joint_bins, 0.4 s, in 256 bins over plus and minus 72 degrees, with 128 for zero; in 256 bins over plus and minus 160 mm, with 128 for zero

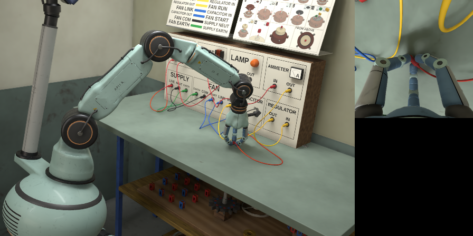R joints 30 26 83 23 57 100, 525 -229 19, 19 15 -97, -75 -61 -25, 11, tips 0 -15 145, 11 5 146, -12 6 146. Torso joints 101. Base. Camera -693 -1108 630, 67 66 -34, 72 -69 7

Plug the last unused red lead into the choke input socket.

128 126 126 127 132 130 0 128 130 127 124 127 126 132 126 125 128 128 128 128
